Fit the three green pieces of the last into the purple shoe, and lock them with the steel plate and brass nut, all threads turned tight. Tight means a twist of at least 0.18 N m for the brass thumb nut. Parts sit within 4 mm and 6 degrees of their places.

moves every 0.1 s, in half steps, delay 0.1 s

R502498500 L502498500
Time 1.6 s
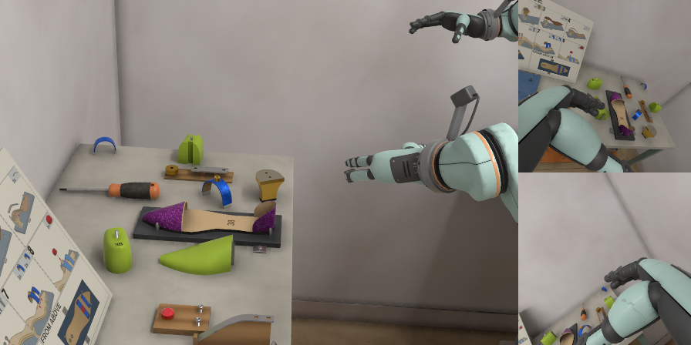C529 R597616616432518429428497569080t513490603i518589604m503590605e707631600 L550618475508536593595470503081t513510603i518411604m503411605e629621400

B502500503
B508500512
B516500523
B523500534
B530500545
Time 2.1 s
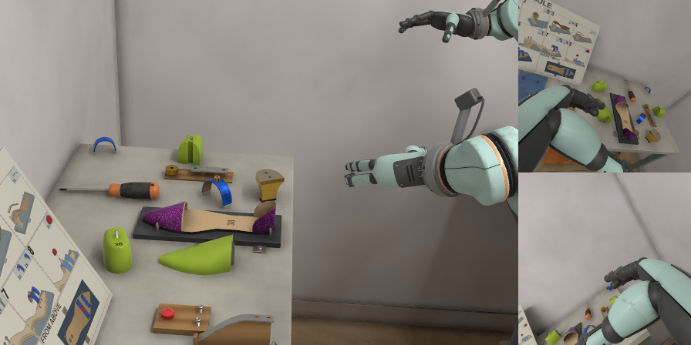C529 R588615614435518426424497565080t513490603i518589604m503590605e700631603 L549617471504536593595470508081t513510603i518411604m503411605e630621401

B537501554
B542501561
R496498500 B545502567
L498498498 B548502572
B550502575
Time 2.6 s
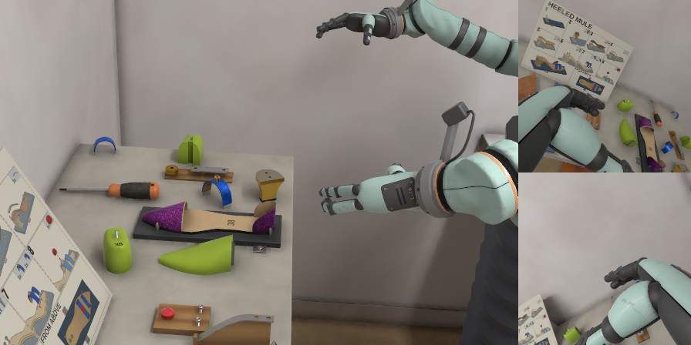C529 R544616602454518413411497546080t513490603i518589604m503590605e659631616 L539617455482537591591470530081t513510603i518411604m503411605e634621404

B551502576
B550503574
B548502571
B545502567
B541502561
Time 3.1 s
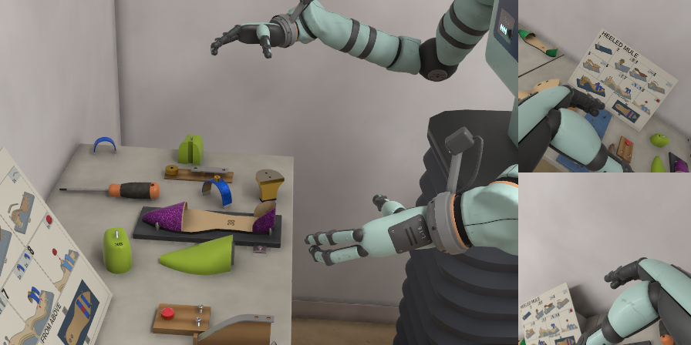C529 R495616574481518403402497519080t513490603i518589604m503590605e602631620 L532618430457537583578469554081t513510603i518411604m503411605e639621409

B536501553
B530500544
B523500534
B515500523
B507500512
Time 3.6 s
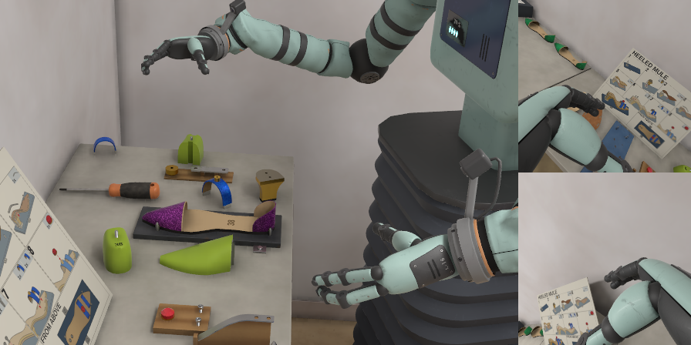C529 R470616549498518402400497501080t513490603i518589604m503590605e565631613 L532618415443537574568469567081t513510603i518411604m503411605e641621413

hold
hold
hold
hold
hold
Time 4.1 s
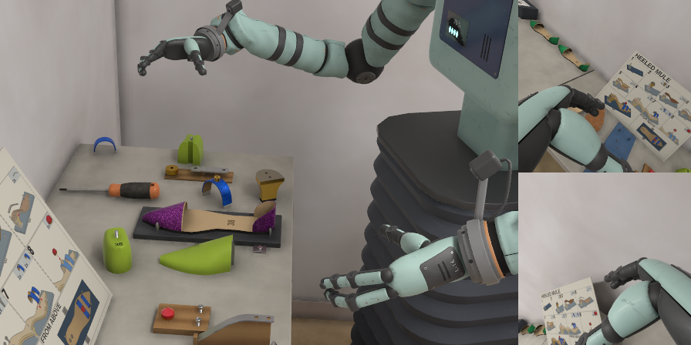C529 R470616548499518402400497500080t513490603i518589604m503590605e561631612 L533617414442536573567470568081t513510603i518411604m503411605e642621414

hold
hold
hold
hold
E492504
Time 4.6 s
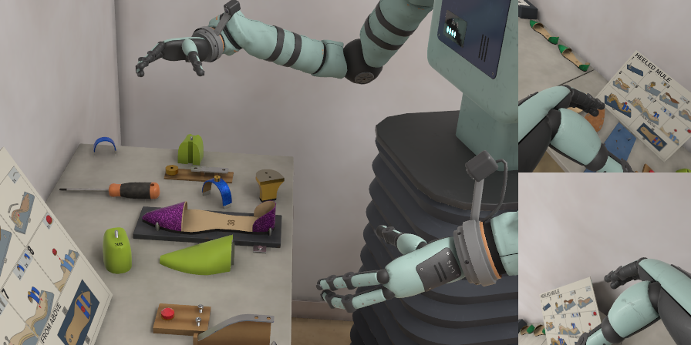C529 R470616548499518402400497500080t513490603i518589604m503590605e561631611 L533617414442536573567469568081t513510603i518411604m503411605e642621413

E470513
E440527
E407541
E381553
E362562
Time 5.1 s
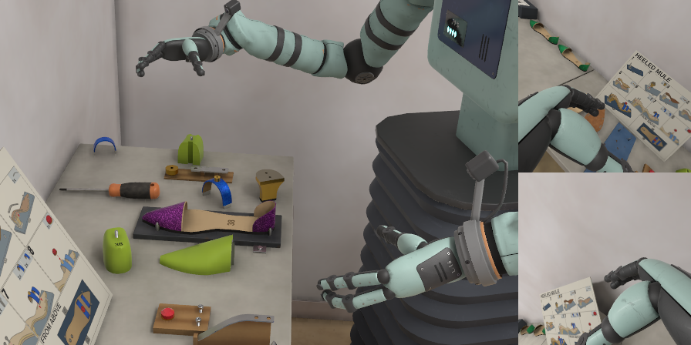C529 R470616548499518402400497500080t513490603i518589604m503590605e561631611 L533617414442536573567469568081t513510603i518411604m503411605e642621413

E355565
E359563
E375556
E400545
E433530
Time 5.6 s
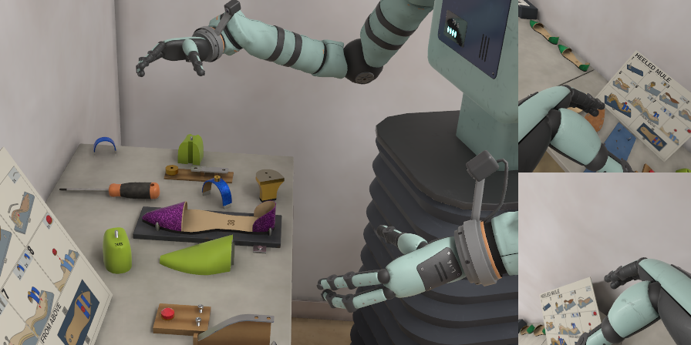C529 R470616548499518402400497500080t513490603i518589604m503590605e561631611 L533617414442536573567469568081t513510603i518411604m503411605e642621413

hold
hold
hold
hold
hold
hold
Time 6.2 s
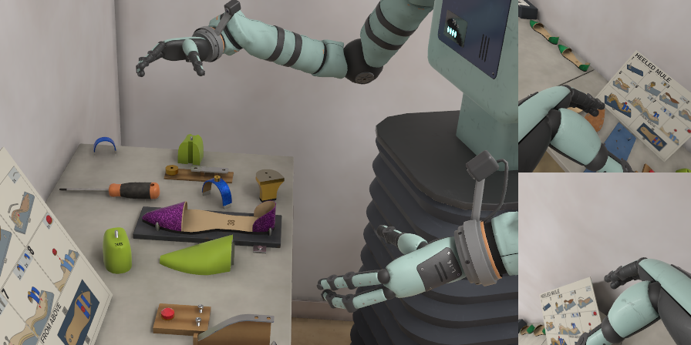C529 R470616548499518402400497500080t513490603i518589604m503590605e561631611 L533617414442536573567469568081t513510603i518411604m503411605e642621413

hold
R503504480507494505500
R508512458517488511500
R513520435525480518500
R519528414533474526500
R524540407540468529500
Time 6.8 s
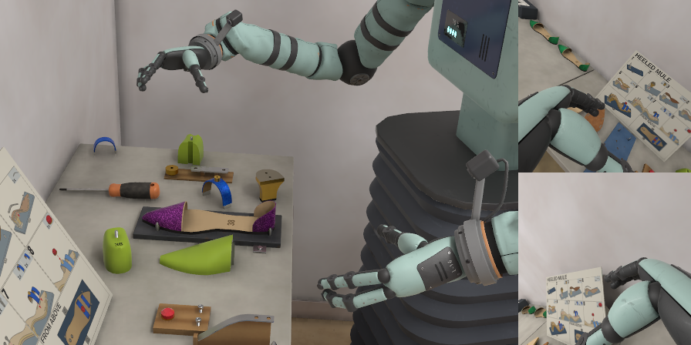C529 R472621536508533406402487487080t513490603i518589604m503590605e557631609 L533617414442536573567470568081t513510603i518411604m503411605e642621413

R530546410544464533500e463500467
R534550422543464536500
R535554432543462536500
R535556446543462536500
R533558460542462537500
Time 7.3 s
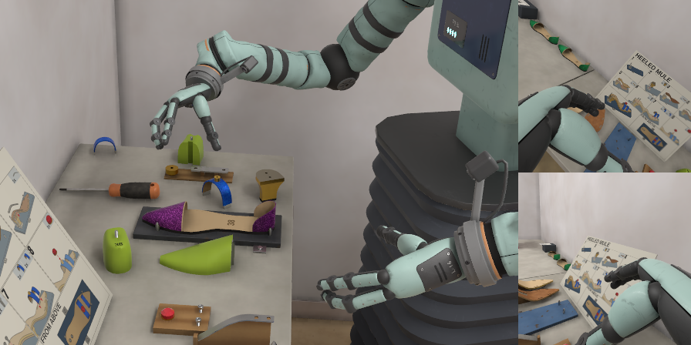C529 R481637515518572433421470446080t513490603i518589604m503590605e547631601 L533618414442536573567469568081t513510603i518411604m503411605e642621413

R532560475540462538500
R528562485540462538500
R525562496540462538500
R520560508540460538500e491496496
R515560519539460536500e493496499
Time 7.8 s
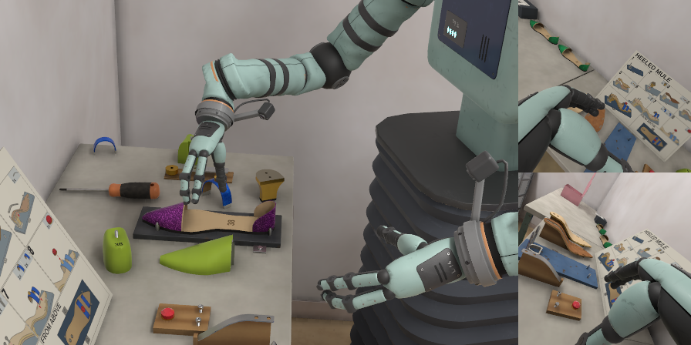C529 R488656511504596472459476412080t513490603i518589604m503590605e543629598 L533618414442536573567469568081t513510603i518411604m503411605e642621413

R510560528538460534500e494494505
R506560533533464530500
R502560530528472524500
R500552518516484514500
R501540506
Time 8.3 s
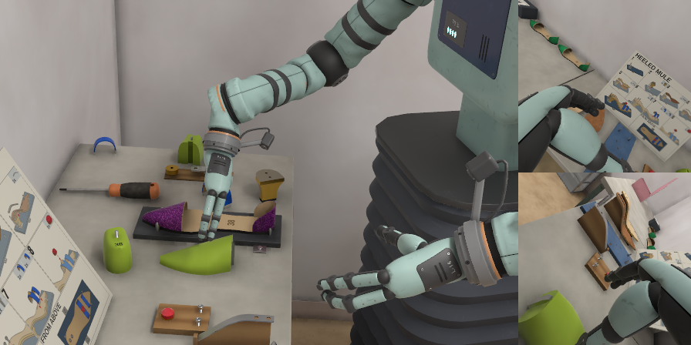C529 R489673519481598500494499400080t513490603i518589604m503590605e542628599 L533618414442536573567469568081t513510603i518411604m503411605e642621413

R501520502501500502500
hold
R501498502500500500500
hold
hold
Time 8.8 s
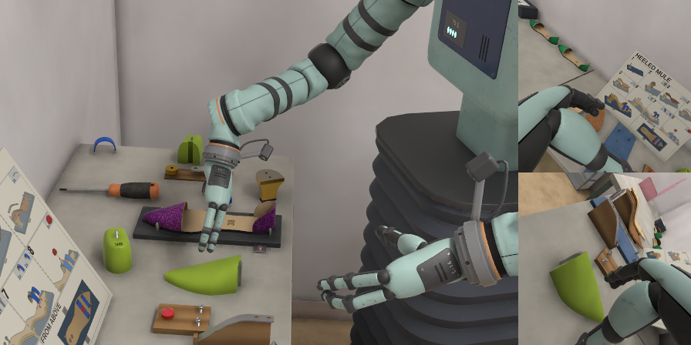C529 R489678519480598501495500400080t513490603i518589604m503590605e543629598 L533618414442536573567469568081t513510603i518411604m503411605e642621413

hold
R510496484500504500500
R518496466500510500500
R521500453500514500500
R521506449500514500500
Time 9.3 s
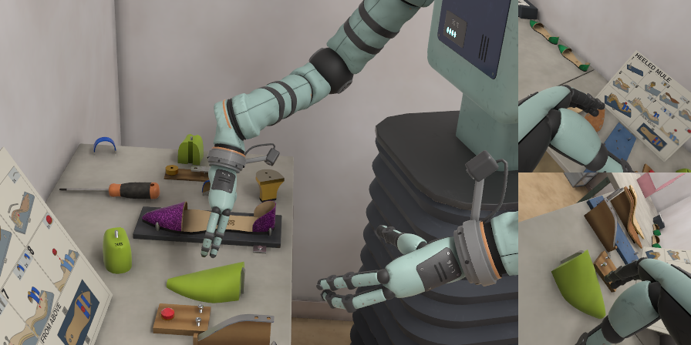C529 R491678514480598502490500400080t513490603i518589604m503590605e543631595 L533617414442536573567469568081t513510603i518411604m503411605e642621413

R516520465500508500500
R508532485500504500500
R503538496
R500538500t500502501i500498501m500497500
R499534503t500505501i500497501m500495500
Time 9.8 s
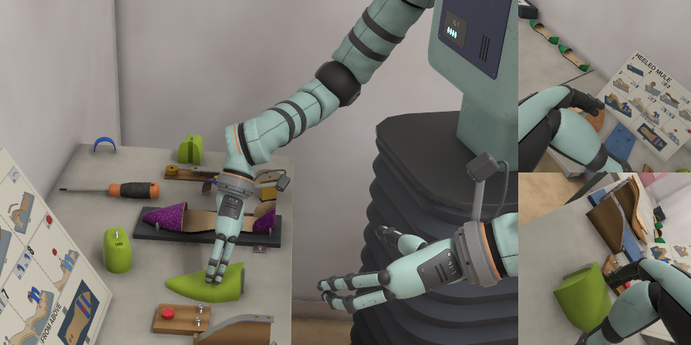C529 R494686507481598503484500401080t513490603i518590604m503590605e546634587 L533618414442536573567469568081t513510603i518411604m503411605e642621413

R500530504i500499500m500495500
R499518503t500506500m501500500
Rt500506500i500501500m500501500
Rt500506500
Rt500506500
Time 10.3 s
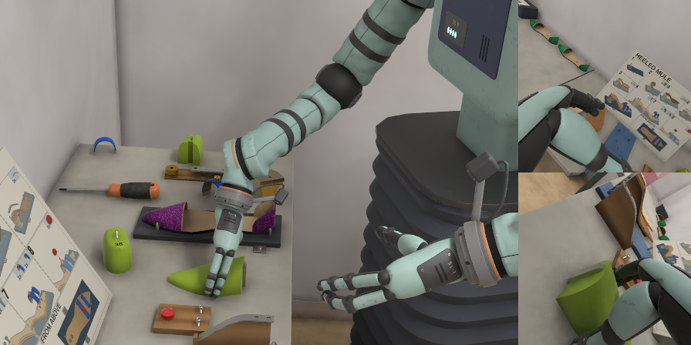C529 R494692507480598504484500401077t513498604i518589604m504587605e547635586 L533618414442536573567469568081t513510603i518411604m503411605e642621413

Rt500506500
Rt500506500
Rt500506500
Rt500506500
Rt500508500i500493502m500497500
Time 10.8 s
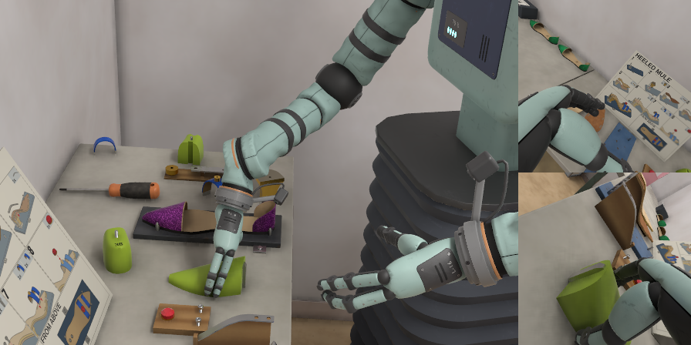C529 R494692507480598504485500401069t513506604i518589604m503588605e547635586 L533618414442536573567469568081t513510603i518411604m503411605e642621413

Rt501520498i500484504m500491501
Rt502531494i499476504m500486501
Rt502534492i499476503m500485501
R502496504t503538490i499475501m501484499
R502478504
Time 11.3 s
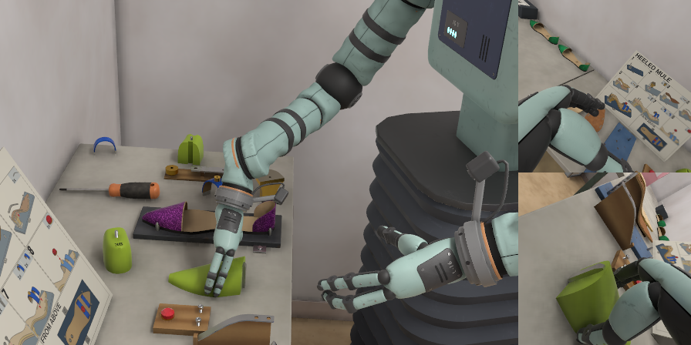C529 R494691507480598504485500401064t512508605i518584606m503585606e547635586 L533618414442536573567469568081t513510603i518411604m503411605e642621413

R499456503m501485499e502498508
R499442507499500498500
R503432519498498496500
R507432548498496492500
R507436580500494487500
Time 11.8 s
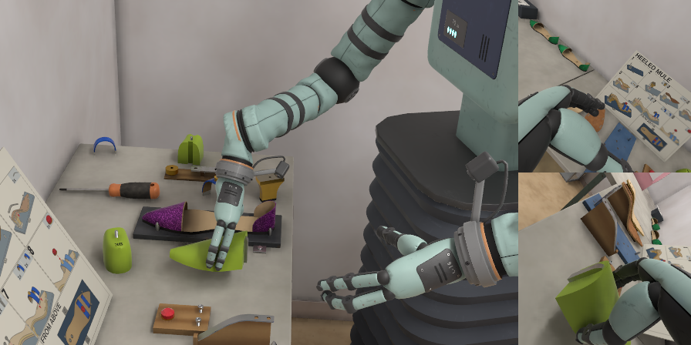C529 R494678510482598503486500401063t513508605i518584606m503584605e546633590 L533618413442536573567469568081t513510603i518411604m503411605e642621413

R508446604500492482500
R510458614498490479500e501456589
R509472610498490479500e509460579
R509484596498492483500
R507498571500494487500
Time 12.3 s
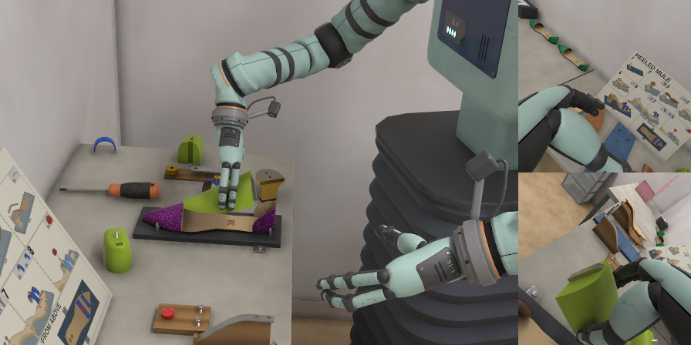C529 R497667538499600501494501400063t513507605i518584606m503584605e545623612 L533617414442536573567469568081t513510603i518411604m503411605e642621413

R503506546500496491500
R501504524
R502500508501500497500
hold
hold
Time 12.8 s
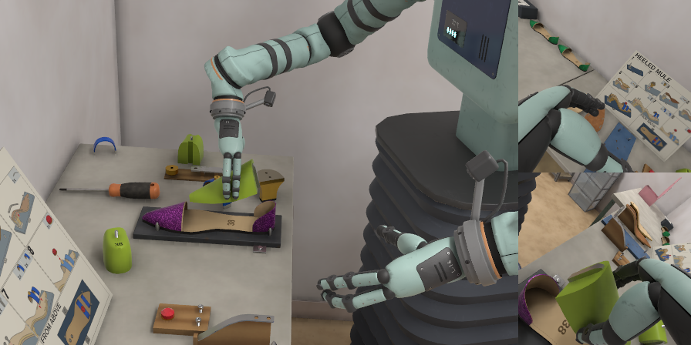C529 R498668546505600500496501400063t513507605i518584606m503584605e547620619 L533617414442536573567469568081t513510603i518411604m503411605e642621413

hold
hold
hold
R503494501
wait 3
R498512510498502501500
R498528517498504501500
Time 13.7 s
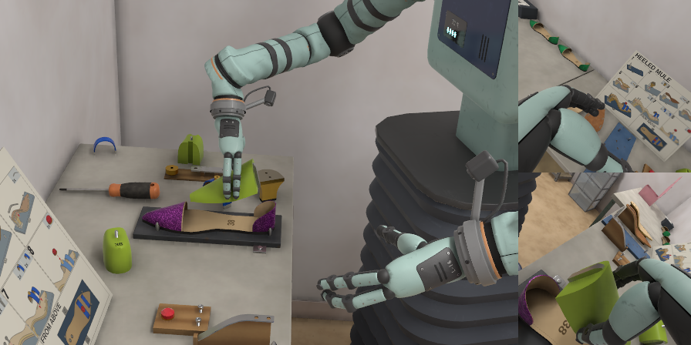C529 R498668546505600501496501400063t513507605i518584606m503584605e547619619 L533617414442536573567469568081t513510603i518411604m503411605e642621413

R497534513
R495534507
R488528502500500504500
R480520501502500508500
R479516502501500511500
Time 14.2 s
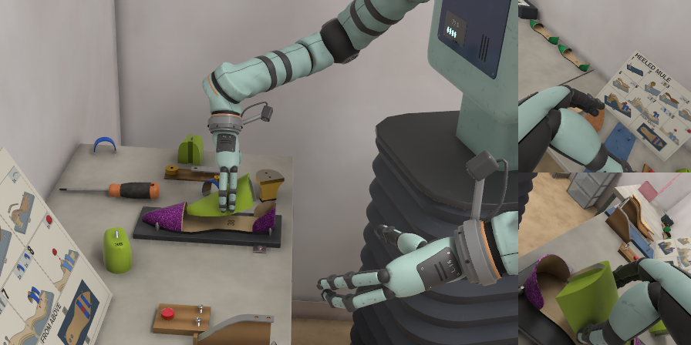C529 R496678549503600500495500400063t513507605i518584606m503584605e549623616 L533617414442536573567470568081t513510603i518411604m503411605e642621413

R477516503501500511500
R477514503500500513500
R478514500500500518500
R479512502502502517500t504538490i498477501
R481510503501502515500
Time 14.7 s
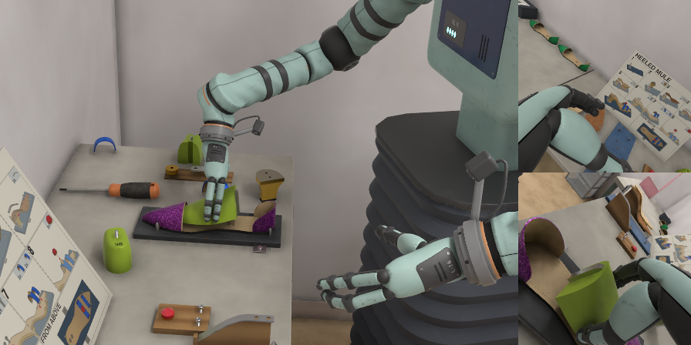C529 R489683549491600500495500400063t513507605i518584606m503584605e550625613 L533617414442536573567469568081t513510603i518411604m503411605e642621413

R480508501500500513500
R480506501501500511500
R482502500501500506500
R485498501
R486498503
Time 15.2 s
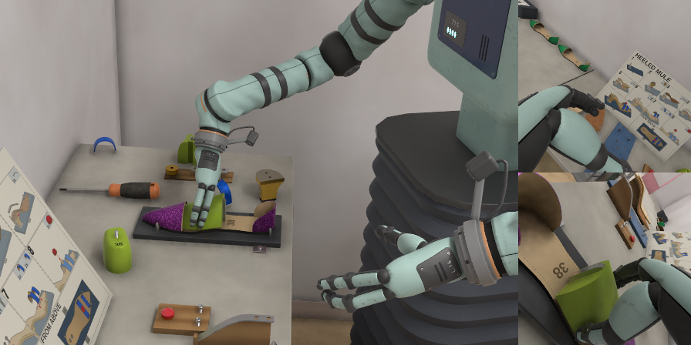C529 R483686550481598501494500400063t514508605i518584605m503584605e549627610 L533617414442536573567469568081t513510603i518411604m503411605e642621413

R485498501
hold
hold
hold
Rt500520497i499488501m501493500
R501496502501498502500t499500500i500500501m500500501
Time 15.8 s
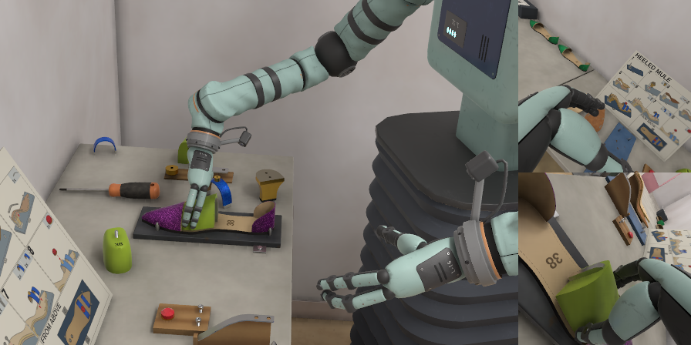C529 R480687550481598501494500400063t514508605i518584605m503584605e547627609 L533618414442536573567469568081t513510603i518411604m503411605e642621413

Rt500499500i500501500m500501500
Rt500498500i500501500m500501500
Rt500499500i500501500m500502500
Rt500499500i500503499m500503500
Rt500494499i500505498m500504500
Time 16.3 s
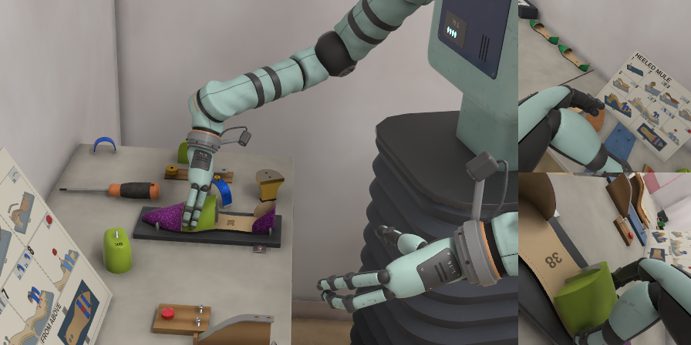C529 R480686550480598502495501400069t514504605i518586605m503586605e547627609 L533618414442536573567469568081t513510603i518411604m503411605e642621413

R501494502t500491499i500503499
R501476502t499493500m501501500
R500456500t499497500i500499500m501499500
R498444496499504498500i500497501m501497500e496488513
R490446489499512498500t500506500i500496501m500497500
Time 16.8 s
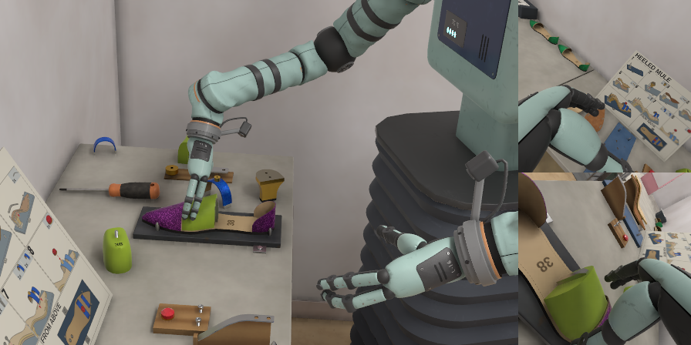C529 R479680550480598502495501400079t513496604i518589604m503589605e547625611 L533617414442536573567469568081t513510603i518411604m503411605e642621413

R472462476499528498500i500492501m500492500
R456478462499544498500m500490500
R446488451499554498500i500495500m500495500
R438492446499560498500i500496500m500495500
R437494443500564500500
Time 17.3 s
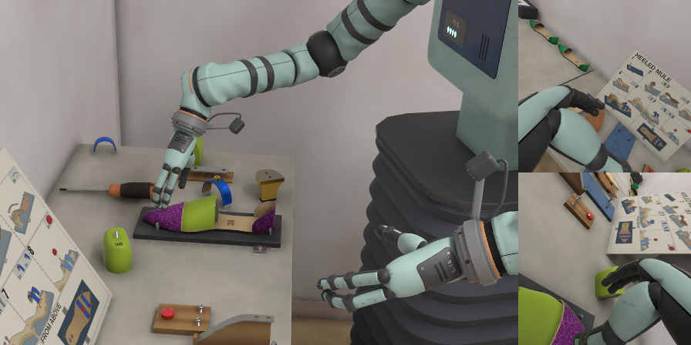C529 R469673541485599508459501409065t513502604i518580605m504579605e542625605 L533617414442536573567469568081t513510603i518411604m503411605e642621413

R437494443501564502500
R438494444504564503500i500499500
R439494448505562504500i500499500
R447494453505554506500
R459494460505544506500
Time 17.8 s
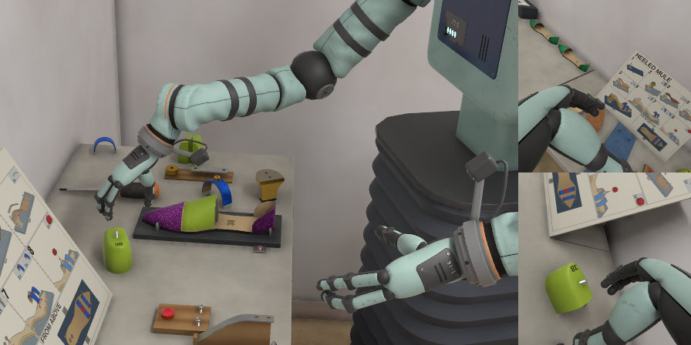C529 R451672526491598517414502448062t513502604i518577605m504577605e533627578 L533618414442536573567469568081t513510603i518411604m503411605e642621413

R472494472503532505500e472474447
R483496484502522504500e479476468
R493498495
R498496501501502502500
hold
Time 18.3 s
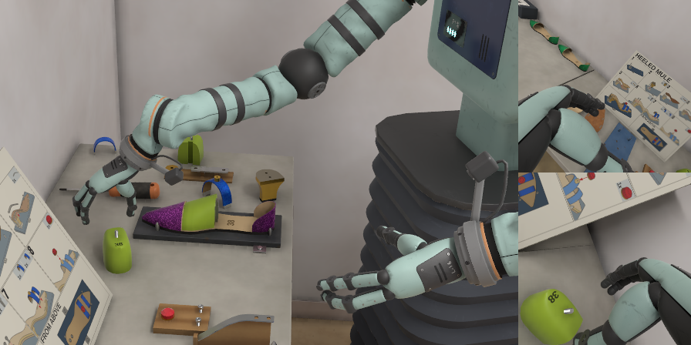C529 R445672520493597521405500469062t513502604i518577605m504577605e528621565 L533618414442536573567469568081t513510603i518411604m503411605e642621414

hold
R507512505
R510528511
R511536512500502500500
R510538511
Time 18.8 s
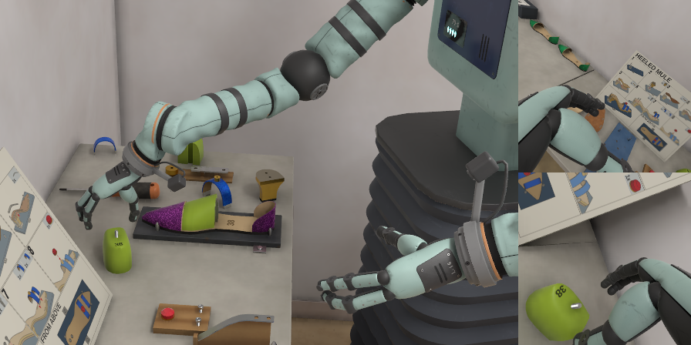C529 R446676521493597521405500469062t513502604i518577605m504577605e528622565 L533618414442536573567469568081t513510603i518411604m503411605e642621414

R506538508
R503536505t500504500i500498500m500497500
R502530504t500507500i500496500m500495500
R502524504i500496500m500495500
R502512504t500506500i500496500m500495500
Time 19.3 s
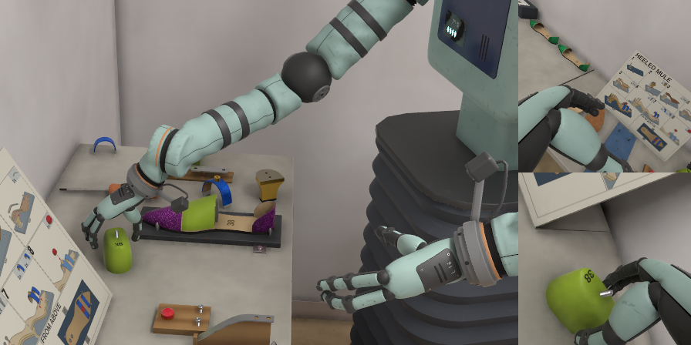C529 R447687522493597522405500469055t513506604i518574605m504573605e529622563 L533618414442536573567469568081t513510603i518411604m503411605e642621414

Rt499505500i500496500m500495500
Rt499505500i500495500m500495500
Rt500504500i500495500m500495500
Rt500504500i500495500m500495500
Rt500501500i500499500m500499500
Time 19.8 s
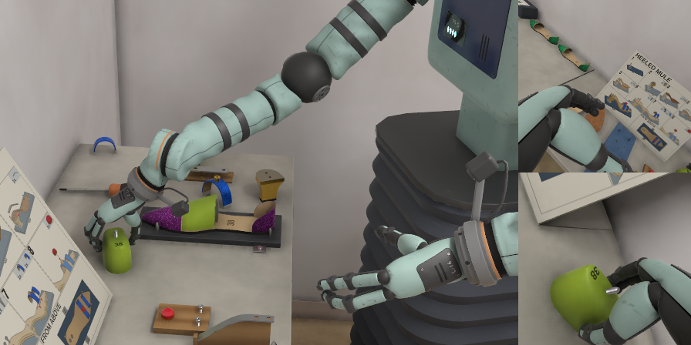C529 R447688523493597522405500469043t513511604i518568605m504567606e529622563 L533618414442536573567469568081t513510603i518411604m503411605e642621414

Rt501513498i500493499m500496499
Rt502526494i500485497m500492497
Rt503534490i499479496m500489497
Ri499479495
Rt503534489i499478495m500487497
Ri500477495
R501494502
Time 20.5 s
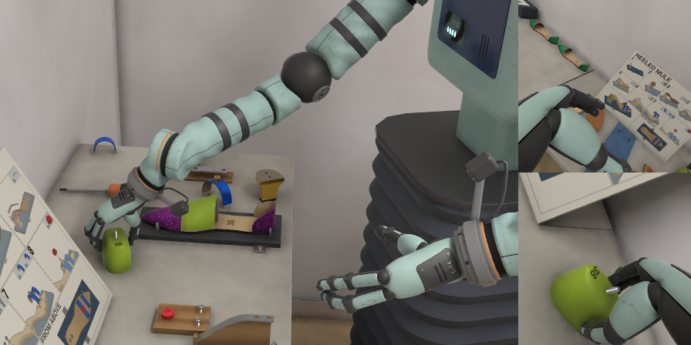C529 R447688523493597522405500469039t513514604i517567605m503566605e529622563 L533618414442536573567469568081t513510603i518411604m503411605e642621414

R501476502
R502456504
R507442505498496501500
R515434508497492499500
R534428518499480498500e519520555
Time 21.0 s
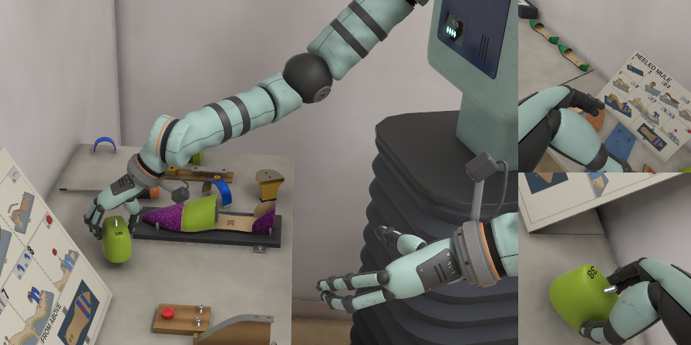C529 R447680523493597521405500468039t513514604i518566605m503565605e530624566 L533618414442536573567469568081t513510603i518411604m503411605e642621414

R557428527496464497500e531524581
R579440540496448497500e542524602
R597456549496438497500e548514615
R605470551496434497500
R605478551499434498500
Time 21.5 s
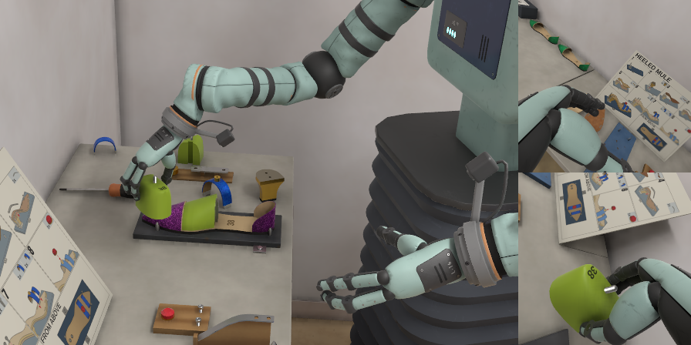C529 R465663531487598515424500435039t513514604i518566605m503565605e540630590 L533618414442536573567469568081t513510603i518411604m503411605e642621413

R604486550500432500500
R602492549501434502500
R593510544501442502500
R578526538501450502500e543478557
R555530528500464500500e534488532
